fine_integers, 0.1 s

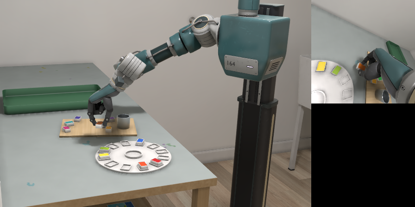R 518 -272 87, -1 0 -100, 52 -85 -1, 7, tips 15 32 124, 15 66 126, 6 44 69, -10 41 61, -21 40 56. Base. Camera 1490 767 601, -74 -61 -30, -64 77 3
51848,-27154,8725,-30175,-8545,59,734,1488,3241,12420,1530,6572,12554,633,4378,6859,-952,4089,6147,-2142,3985,5579,0,0,0

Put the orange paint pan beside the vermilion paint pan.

54087,-21082,8751,-30203,-8474,80,0,1523,3761,12336,1525,6116,12454,625,4376,6846,-958,4105,6142,-2115,3986,5571,0,11,-3
